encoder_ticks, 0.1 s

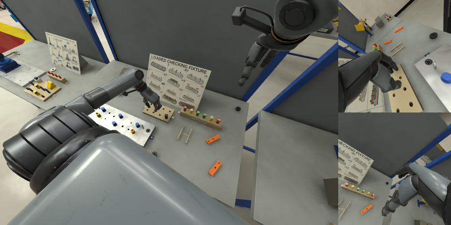R joints 92 50 -57 104 -110 95 -110, 505 12 487, 0 0 -100, 100 0 0, 96, tips 17 -13 122, 29 106 123, 6 107 125, -18 107 121. L joints -8 57 -2 105 90 -78 -73, 416 368 118, 0 1 -100, -16 99 1, 32, tips 16 -23 123, 26 -71 125, 6 -71 124, -13 -40 66. Torso joints 835. Base. Camera 109 40 727, 46 31 -83, 56 -83 0
3100,2612,1400,3229,795,3132,801,96,17,-13,122,29,106,123,6,107,125,-18,107,121,1961,2691,2029,3245,3072,1163,1215,32,16,-23,123,26,-71,125,6,-71,124,-13,-40,66,835,0,0,2048

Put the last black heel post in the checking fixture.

3101,2612,1400,3230,796,3132,802,96,17,-13,122,29,106,124,6,107,125,-18,107,121,2064,2658,1930,3226,3049,1135,1193,32,17,-22,123,26,-71,125,6,-71,124,-13,-41,66,835,0,0,2048
